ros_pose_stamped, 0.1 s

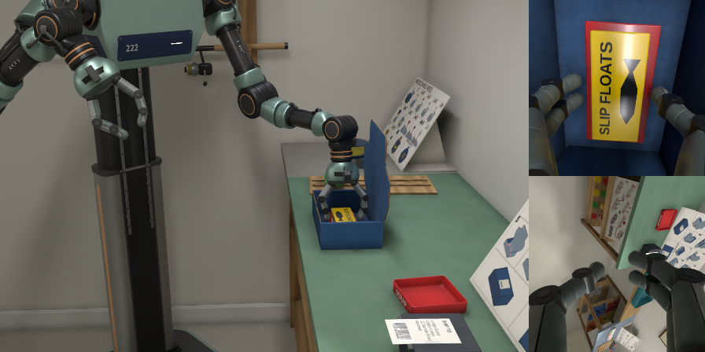R 521 -302 387, 46 33 -82, 30 81 50, 25, tips 0 -22 146, 12 20 146, -12 20 146. L 549 294 42, 15 -8 -98, -63 -78 -3, 74, tips 0 46 146, 12 -45 147, -12 -45 147. Base. Camera 1588 -853 664, -73 61 -31, 65 76 -2
right_pose: {position: {x: 0.5212, y: -0.3017, z: 0.3869}, orientation: {x: 0.211, y: 0.931, z: 0.223, w: 0.198}}
right_gripper: {position: 0.0247}
right_thumb: {thumb_x: 0.0000, thumb_y: -0.0216, thumb_z: 0.1457}
right_index: {index_x: 0.0115, index_y: 0.0201, index_z: 0.1463}
right_middle: {middle_x: -0.0115, middle_y: 0.0202, middle_z: 0.1462}
left_pose: {position: {x: 0.5493, y: 0.2943, z: 0.0417}, orientation: {x: 0.938, y: -0.334, z: 0.087, w: 0.013}}
left_gripper: {position: 0.0740}
left_thumb: {thumb_x: 0.0000, thumb_y: 0.0460, thumb_z: 0.1456}
left_index: {index_x: 0.0115, index_y: -0.0452, index_z: 0.1465}
left_middle: {middle_x: -0.0115, middle_y: -0.0450, middle_z: 0.1467}
base: {forward: 0.0000, left: 0.0000, turn_left: 0.000}

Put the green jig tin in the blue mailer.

right_pose: {position: {x: 0.5210, y: -0.3018, z: 0.3870}, orientation: {x: 0.211, y: 0.931, z: 0.223, w: 0.199}}
right_gripper: {position: 0.0250}
right_thumb: {thumb_x: 0.0000, thumb_y: -0.0219, thumb_z: 0.1458}
right_index: {index_x: 0.0115, index_y: 0.0204, index_z: 0.1464}
right_middle: {middle_x: -0.0115, middle_y: 0.0205, middle_z: 0.1463}
left_pose: {position: {x: 0.5431, y: 0.2996, z: 0.0815}, orientation: {x: 0.938, y: -0.334, z: 0.085, w: 0.009}}
left_gripper: {position: 0.0776}
left_thumb: {thumb_x: 0.0000, thumb_y: 0.0479, thumb_z: 0.1456}
left_index: {index_x: 0.0115, index_y: -0.0471, index_z: 0.1465}
left_middle: {middle_x: -0.0115, middle_y: -0.0469, middle_z: 0.1467}
